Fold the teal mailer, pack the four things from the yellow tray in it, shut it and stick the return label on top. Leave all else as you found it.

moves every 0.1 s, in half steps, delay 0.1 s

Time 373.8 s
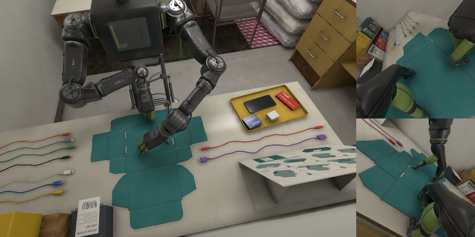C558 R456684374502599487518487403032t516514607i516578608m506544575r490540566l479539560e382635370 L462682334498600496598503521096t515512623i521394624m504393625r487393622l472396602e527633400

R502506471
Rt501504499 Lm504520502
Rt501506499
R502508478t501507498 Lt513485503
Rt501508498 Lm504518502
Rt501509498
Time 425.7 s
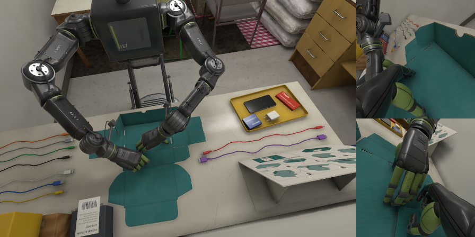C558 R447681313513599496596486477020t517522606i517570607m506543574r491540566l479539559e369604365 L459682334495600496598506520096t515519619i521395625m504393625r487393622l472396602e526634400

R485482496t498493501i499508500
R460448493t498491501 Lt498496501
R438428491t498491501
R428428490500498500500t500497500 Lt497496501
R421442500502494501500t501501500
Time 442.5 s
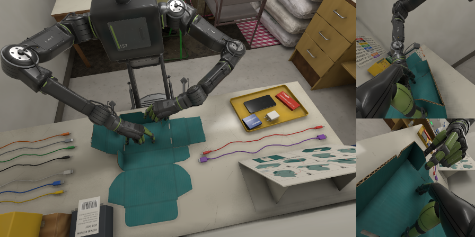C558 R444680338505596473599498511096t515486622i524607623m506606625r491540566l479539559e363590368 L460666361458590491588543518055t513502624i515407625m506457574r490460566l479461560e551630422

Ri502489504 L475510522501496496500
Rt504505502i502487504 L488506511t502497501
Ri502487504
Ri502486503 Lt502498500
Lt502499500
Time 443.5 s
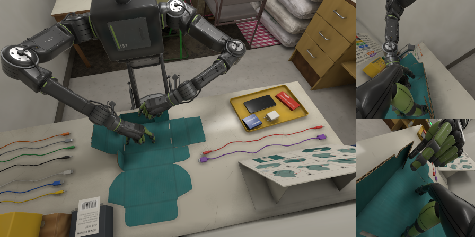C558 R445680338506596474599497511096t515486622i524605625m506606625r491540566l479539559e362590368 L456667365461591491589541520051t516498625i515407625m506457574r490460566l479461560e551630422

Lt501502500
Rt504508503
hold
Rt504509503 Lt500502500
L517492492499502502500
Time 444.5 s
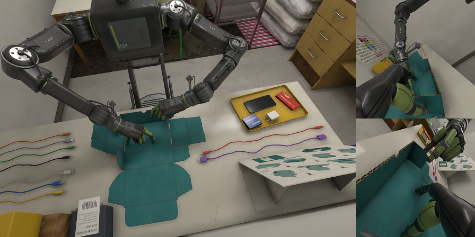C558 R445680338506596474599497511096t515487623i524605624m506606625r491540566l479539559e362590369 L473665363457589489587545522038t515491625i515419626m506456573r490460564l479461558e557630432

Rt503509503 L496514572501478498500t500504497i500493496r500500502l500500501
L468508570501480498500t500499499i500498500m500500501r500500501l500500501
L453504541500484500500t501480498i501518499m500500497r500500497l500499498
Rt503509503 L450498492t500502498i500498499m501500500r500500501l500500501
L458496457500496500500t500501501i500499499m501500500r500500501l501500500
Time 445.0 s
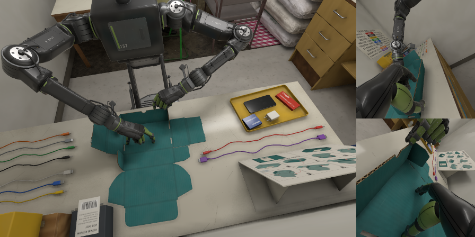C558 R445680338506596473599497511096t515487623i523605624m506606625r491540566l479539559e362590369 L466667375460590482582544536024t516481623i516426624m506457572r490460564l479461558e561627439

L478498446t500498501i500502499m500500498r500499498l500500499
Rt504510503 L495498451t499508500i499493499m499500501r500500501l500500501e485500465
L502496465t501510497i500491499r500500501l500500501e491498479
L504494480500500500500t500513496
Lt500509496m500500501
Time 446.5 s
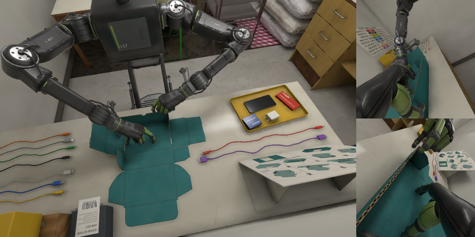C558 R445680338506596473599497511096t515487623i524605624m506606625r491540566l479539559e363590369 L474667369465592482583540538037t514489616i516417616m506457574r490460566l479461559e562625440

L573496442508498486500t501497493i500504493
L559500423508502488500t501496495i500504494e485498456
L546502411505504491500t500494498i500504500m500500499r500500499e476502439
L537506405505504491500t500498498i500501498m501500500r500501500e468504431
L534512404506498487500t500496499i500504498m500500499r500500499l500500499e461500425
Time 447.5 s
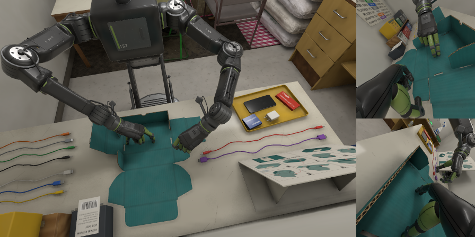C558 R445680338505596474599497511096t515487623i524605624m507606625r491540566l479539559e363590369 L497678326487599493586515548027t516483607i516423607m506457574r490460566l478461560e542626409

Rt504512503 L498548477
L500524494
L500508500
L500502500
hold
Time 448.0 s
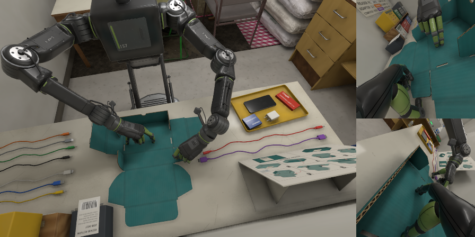C558 R445680338505596474599498511096t515487623i524605624m507606625r491540566l479539559e363590369 L496685323488599493586514549029t516484607i516422608m506457575r490460566l478461560e539630407

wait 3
L500504500
L500506500
L498508499
Rt503512503 L498508499
R500500500500500500500t503511503 L500500500
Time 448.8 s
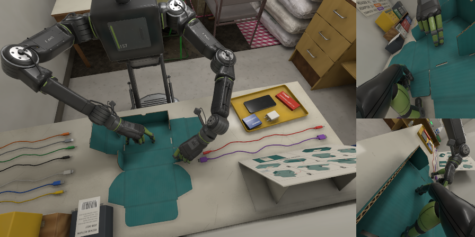C558 R445680338505596473599498511096t515487623i524605624m507606625r491540566l479539559e363590368 L496685323488599492586514549029t516484607i516422608m506457575r490460566l478461560e538630407

Rt503510503
Rt503506501
Ri499495501
Rt501503500i498495501
Ri498496501
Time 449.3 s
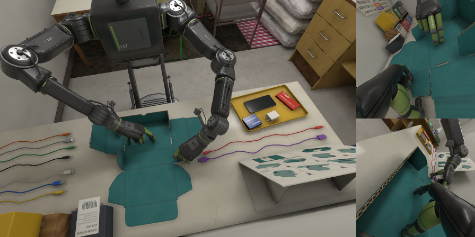C558 R445679337506596474599497511094t517493624i525597627m507606625r491540566l479539559e362589369 L496685322488599493586514549029t516484607i516422608m506457575r490460566l478461560e539630407

Rt501502501
R496508499t501501500i498497500
R496516499i498498500
R496524499i498499500
R494526498t501501500i498500500 L498500499t500501501
Rt501500500
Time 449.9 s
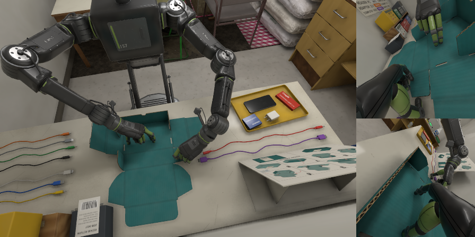C558 R445680338507596473599496511095t515492623i523597627m507606625r491540566l479539559e362590369 L496685323488599493586514549029t516484607i516422608m506457575r490460566l478461560e538630407

hold
hold
Ri500500499
Rt502500500i501500500 Lt499501500
L494502498
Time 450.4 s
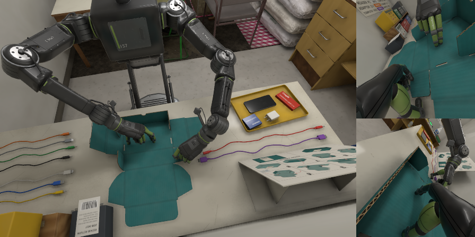C558 R445680338506596473599497511096t515492623i522598626m507606625r491540566l479539559e363589368 L496685323488599493586514549029t516484607i516422608m506457575r490460566l478461560e538630407

Ri501497502 L488502499
Ri501498501 L482504497
Ri501499500 L480504496t501499500
Ri501500500 L482506497t501498499
Ri501501499
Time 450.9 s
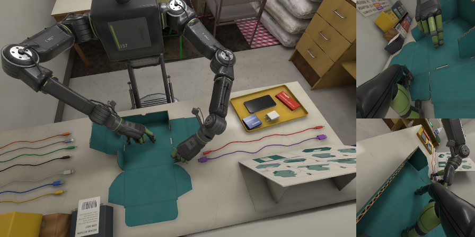C558 R446680338506596473599497511096t516491623i523597627m507606625r491540566l479539559e363590368 L494685323489599493586514550031t514486608i516422608m506457575r490460566l478461560e538630407

Ri501502499 Lt502497499
Rt501501500i501503499 Lt503497499
Lt503496499
Ri502502500 Lt503496498
Ri502501500 L484500498
Ri502500500 L484492498t504495498
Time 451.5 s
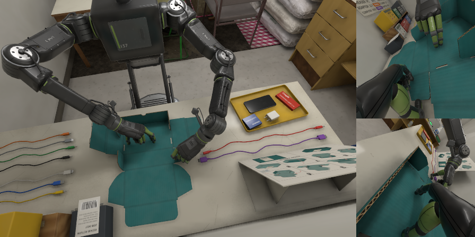C558 R445680338506596473599497511096t516491623i523598626m507606625r491540566l479539559e363590369 L495685322489599493586513550030t514485607i516422608m506457575r490460566l478461560e538630407

R494524500i502501500 L480478496
Rt500501500 L476464497
Ri501501500 L469458500
L463456498t505496498
Rt500502500i502502499 L457462496t506496498
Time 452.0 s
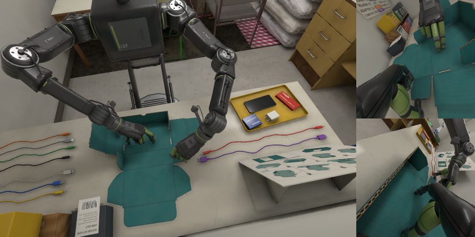C558 R445680337506596473599496510096t516490623i523597627m507606625r491540566l479539559e362590369 L493678322488599492586514549029t514484607i516422608m506457575r490460566l478461560e539626406

Ri502503499 L455472496502498501500
Ri503503499 L479490500
Ri503500500 L525512507t505500499e513500512
Rt501501500 L551540510t504502500
Ri502498501 L542570506t500503501
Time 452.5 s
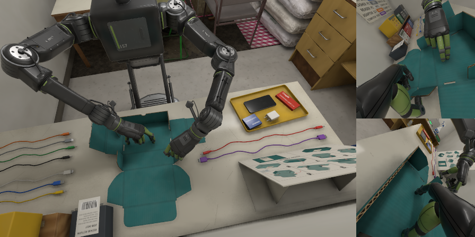C558 R445680337506596473599497510096t516491623i523599626m507606625r491540566l479539559e363589369 L492674322489599493586513550025t520480605i516422608m506457575r490460566l478461560e540625407

L522568504t497503501
Rt501501500i502498501 L506534500t496503501
Ri502500500
hold
hold
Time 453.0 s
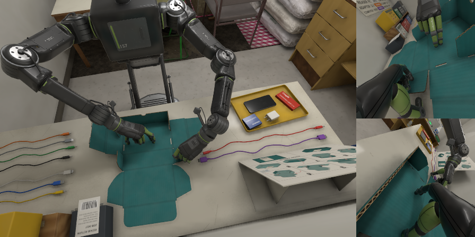C558 R445680337506596473599497510096t516490622i523598626m507606625r491540566l479539559e363589369 L496685323488599493585514550029t516484607i516422608m506457575r490460566l478461560e539630407

hold
Ri503500500
L502498501
hold
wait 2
Ri502500500
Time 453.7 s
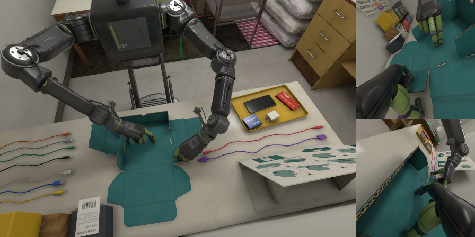C558 R445680337506596473599497510096t517490622i523598626m507606625r491540566l479539559e363589369 L497684323488599493585514550029t516484607i516422608m506457575r490460566l478461560e539630408

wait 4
Ri502499500
hold
hold
hold
L479500494500502500500
Ri502498501 L460498487500504500500
L456480487
Ri502497501 L457458490t500499500i500501500
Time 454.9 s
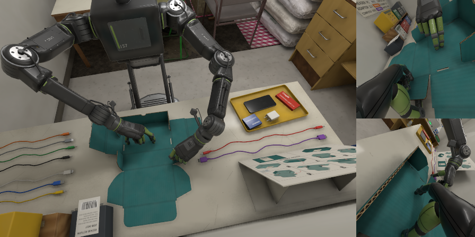C558 R445680337506596473599496510096t517490622i523598626m507606625r491540566l479539559e363589369 L490683321488599493586514549029t516484607i516422608m506457575r490460566l478461560e536630405

L450448492t500497499i500503499m500500498r500500498l500500499e492470483
L442452492t500493499i501506498m500500497r500500497l501500497e487470480
Ri501498500 L433472487t501488498i502511497m500500497e476480476
L425494485t501488498i502511497m500500497r500500497l501499497
Ri502499500 L433512485t502484495i502513495m500500497r500500497l501500497
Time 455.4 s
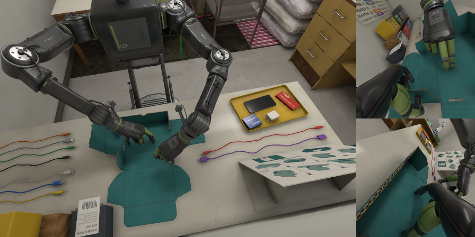C558 R445680337506596473599496510096t516490622i523598626m507606625r491540566l479539559e363589369 L474674318488599493586514549014t516474606i518433605m506457571r490460563l479461557e530624399

L447526489t501489497i501508497m500500497r500500497l500500498
Ri502498501 L464540494t501492498i501508499m500500497r500500497l500500498
Ri502497501 L476544497t499513504i498490506m500501504r499499504l500500504
L488528499t499517505m500501504
Lt499518505
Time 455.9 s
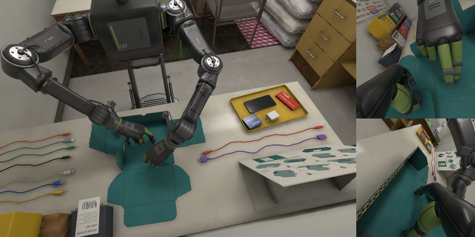C558 R445680337506596473599496510096t517490622i523598626m507606625r491540566l479539559e363589369 L464683317488599493586514549013t517474606i517433607m506458571r490460564l479461558e523629396

Lt500511502m500499503r500500502
hold
Lt500502500
Lt500499499
L500500500t500497499
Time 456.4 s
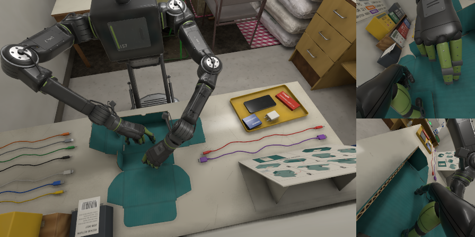C558 R445680337506596473599496510096t516490622i523598626m507606625r491540566l479539559e363589369 L464683316488599493586514549025t517483608i517430608m506457574r490460566l479461559e523629396

Ri502498501 Lt500496499
Lt500496499
Ri502499500 Lt500496499
Lt500496499
Ri502501499
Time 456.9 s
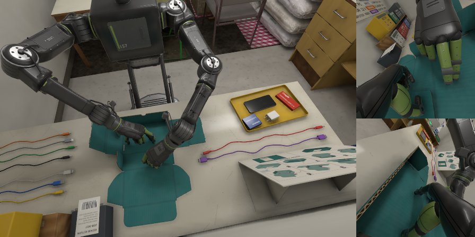C558 R445680337506596473599496510096t516490622i523598626m507606625r491540566l479539559e363589369 L464683316488599493586514549019t517478606i517430608m506457574r490460566l479461559e523629396

Ri502502499
hold
Ri502501500 Lt500500501
hold
Ri502500501
Ri502498501
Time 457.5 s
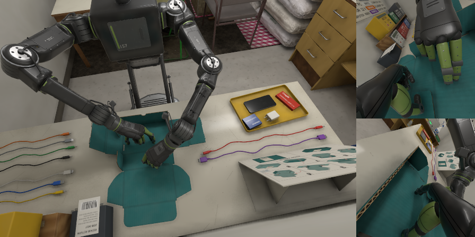C558 R445680337506596473599497510096t517491622i523599626m507606625r491540566l479539559e363589369 L464683316488599493586514549018t517476606i517430608m506457574r490460566l479461559e523629396

Ri502499500
Ri502500500
Ri502501499
hold
Ri502502499
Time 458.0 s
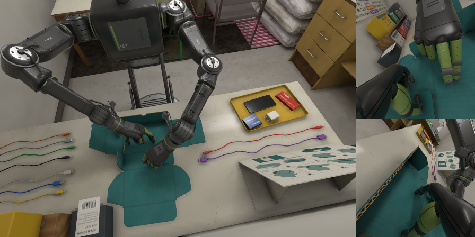C558 R445680337506596473599497510096t516491622i523599626m507606625r491540566l479539559e363589369 L464683316488599493586514549018t517476606i517430608m506457574r490460566l479461559e523629396

Ri502501500 Lt501501500
Ri502500500
hold
Ri502499501
Ri502498501
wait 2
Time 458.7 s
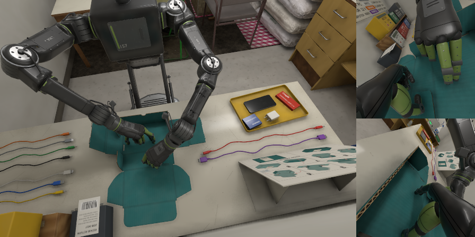C558 R445680337506596473599497510096t516491622i523598626m507606625r491540566l479539559e363589369 L464683316488599493586514549018t517477606i517430608m506457574r490460566l479461559e523629396

hold
Ri502499500 Lt499500500
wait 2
L524478503504500495500t500496500i500505500
Ri502498501 L546460505505500489500i501505500
Ri502497501 L548464505505500491500i501505500
Ri502498501 L540484507504500493500t501497501i501505500
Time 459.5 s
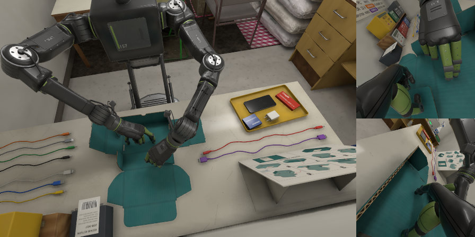C558 R445680337506596473599497510096t516490622i523598626m507606625r491540566l479539559e363589369 L471678317493600495587508549013t517474606i517434608m506457574r490460566l479461559e526624397

Ri502498500 L534492505504500493500i500505500
Ri502499500 L532496505504500495500t500498500i500505500
L528496504504500495500t500497500i500505500e508490502
Ri502499500 L526498503t500496500i501505500e508486500
L522500502503500497500t500496500i500500499e506490502
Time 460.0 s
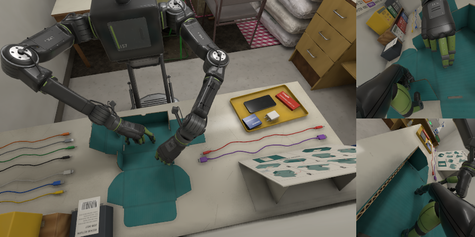C558 R445680337506596473599497510096t516490622i523598626m507606625r491540566l479539559e363589369 L479675318498600498587502549006t517470607i518440609m506457574r490460566l479461559e529621398

L520502504503500497500t500496500i500500499
L515504504t500497500
Ri502498501 Lt500497500
L505506504t500497499i500501499
Ri502496501
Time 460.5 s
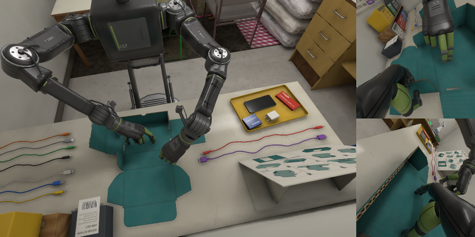C558 R445680337506596473599497510096t516490622i523599626m507606625r491540566l479539559e363589369 L483675319499600499587501549002t518465607i518438609m506457573r490460566l479461559e530621398

Ri502497501
Lt500501499i500504498m500499501
Lt501494496i502511495m500499499r500500498l500500498
Ri502499500 Lt502486491i504518490m500500497r500500497
L499498516491506493500t503482488i505522486m500500497l501500497
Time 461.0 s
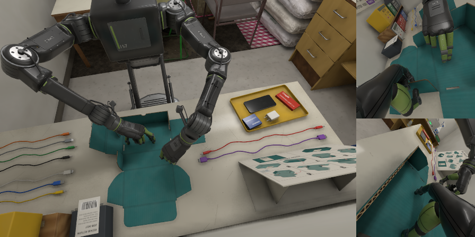C558 R445680337506596473599497510096t516490622i523598627m507606625r491540566l479539559e363589369 L483675319499600499587501549000t518458603i518441607m506457571r490460564l479460558e530621398

Ri502500500 L496486536481514486500t502487491i504518488m500500497r500500497
Rt501501501i502500500 L494484552475518485500t502485491i504519488m500500497r500500497l501499498
Ri501500500 L491488560473518486500i504519488m500500497l500500498
L491498562472518488500t503484490i504520488m500500497r500500497l500500498
Rt503501500i499499500 L489508561472520490500t504483489i504520487m500500497l500500498
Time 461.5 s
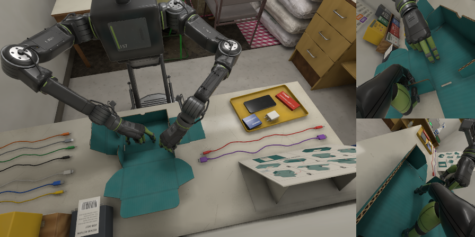C558 R446680338506596473599497511096t515491623i526600626m507606625r491540566l479539559e363590369 L482670329509596475593500536000t516457603i519443607m506457566r490460560l479460554e544618408

Ri498499500 L489522561472520490500
L492536558474520490500t506483488m500499498r500499498l500499498e535508545
Rt504500500i498498500 L494546550477518492500e526514539
L495552540479516492500t505483490m500499499r500499498l500499498
Ri498496501 L498544522487510494500
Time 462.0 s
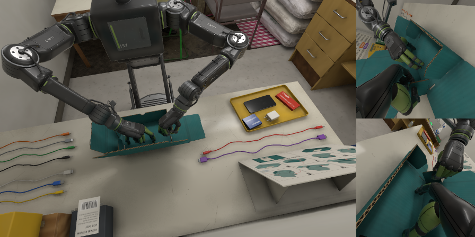C558 R445680338506596473599497511096t514492622i524602625m507606625r491540566l479539559e363590368 L480674342509585449598501520000t517457603i519443608m506456563r490459557l478459552e553620420

L503532505497504497500
Ri499495502 Lr500498499
Ri499494502
Ri500493502
Ri500494501
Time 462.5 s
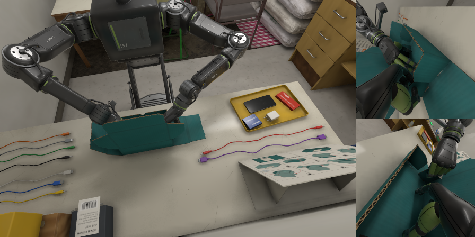C558 R445680338506596473599497511096t514491622i523601626m507606625r491540566l479539559e363590368 L480676344509584446598501518000t518457603i519443608m506455562r490457556l478459551e553621421

R493500496503502503500
R488460497502504507500i500495501 L504522493
R488418499502504507500t499510503i501494501m500488500 L504522495
R490398507503502503500t497509502i501499499
R486400513506502500500i501501499m500489500
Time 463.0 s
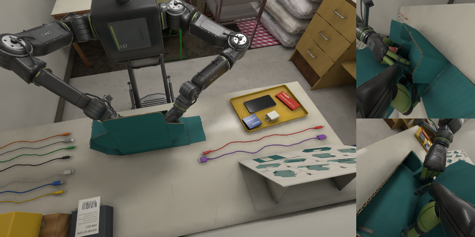C558 R443666338502597475600501509083t516498624i523594627m507597625r491540566l479539559e361578373 L480676343509584446598501518000t518457603i519443608m506455562r490457556l478459551e553621421

R483402516509500498500i501501499
R471414513514500496500t499511500i500491499m500488500
R457436506518500495500
R436458498521500491500t500504500i500490500m500495500
R415476492524498490500t500503500m500497500
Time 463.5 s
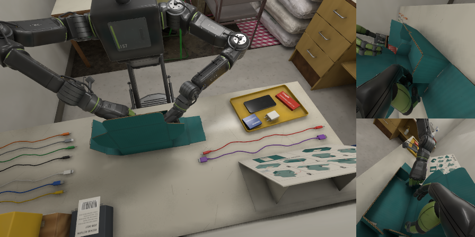C558 R433645342507599488599494509061t515509625i524585625m507584625r491540566l479539559e345576380 L480676343509584446598501518000t518457603i519443608m506455562r490457556l478459551e553621421

R405488492521498491500t500510500i500490500m500495500
R407494492517498492500t500510500i500495500
R417496493512500495500t500503500i500495500m500495500
R431500495t500503500i500497500m500495500
R443502494502500501500t500505499i500495499m500496499
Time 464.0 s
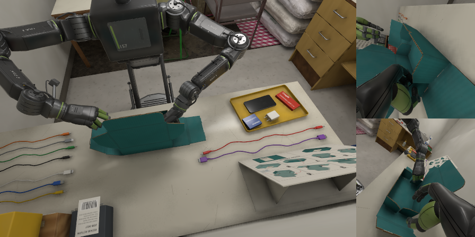C558 R409643341514599501599486509047t515516625i524577626m507578626r491540566l479539559e328586388 L480676343509584446598501518000t518457603i519443608m506455562r490457556l478459551e553621421

R450502494t500503500i500498500m500497500
R454504495t501507499i500496499m500495499l500500499
R458504494t500499500i500501500m500500501l500501500
R464508494t500498500m500501500
R473510494l500500501
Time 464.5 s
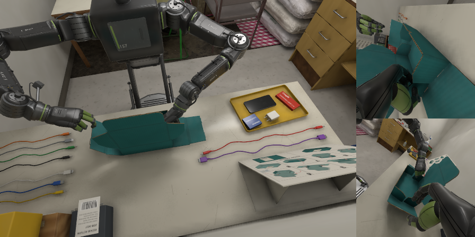C558 R396645340514599501599486509039t515520624i524574625m507574625r491540566l479539559e322589393 L480676343509584446598501518000t518457603i519443608m506455562r490457556l478459551e553621421

R479514494
R487518494
R493516496
hold
hold
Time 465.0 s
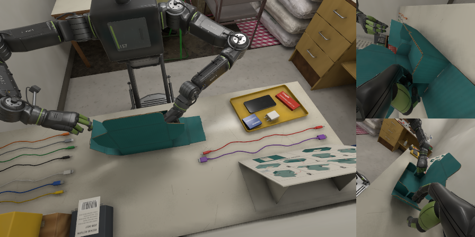C558 R392648339513599501599487509042t515519624i524575625m507575625r491540566l478539560e321591393 L480676343509584446598501518000t518457603i519443608m506455562r490457556l478459551e553621421

hold
hold
hold
R505500497
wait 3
R482532491500496500500
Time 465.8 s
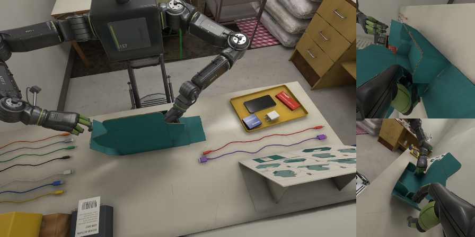C558 R393648338513599501599487509042t515519624i524575625m507575625r491540566l478539560e322591393 L480676343509584446598501518000t518457603i519443608m506455562r490457556l478459551e553621421

R469564485500494500500
R496568493500496500500
R537550502
R564510508
R576472511
